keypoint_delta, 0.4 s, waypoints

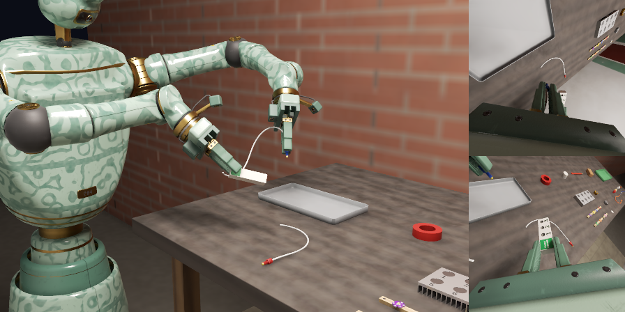R -5 289 1042, 72 65 -24, 17 -50 -85, 24. L 124 275 1177, -4 77 -64, 10 -63 -77, 9. Camera 436, 0 24 97, 100 1 0

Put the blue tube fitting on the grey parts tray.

R500500500505487480496511521 L549542566525494496531485481
